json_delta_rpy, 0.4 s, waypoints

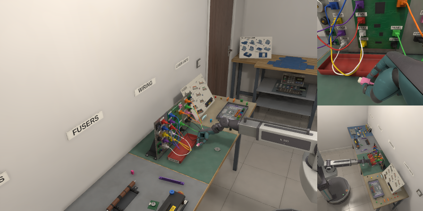R 759 -66 912, 25 58 -77, 92 -39 0, 0, tips 17 36 121, 16 62 122, 7 33 72, -8 29 65, -17 31 58. Base. Camera 460 1287 1964, 35 -81 -47, -93 -37 -6

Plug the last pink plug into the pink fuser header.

{"arm": {"position": {"x": -15.2, "y": -14.7, "z": 54.6}, "rotation": {"roll": -1.2, "pitch": 0.5, "yaw": -16.3}, "thumb": {"thumb_x": 0.7, "thumb_y": 10.8, "thumb_z": -4.2}, "index": {"index_x": 2.0, "index_y": -11.2, "index_z": -3.0}, "middle": {"middle_x": 0.0, "middle_y": -0.2, "middle_z": -2.2}, "ring": {"ring_x": -0.6, "ring_y": 0.4, "ring_z": -2.0}, "little": {"little_x": 1.0, "little_y": 0.0, "little_z": 0.0}}}
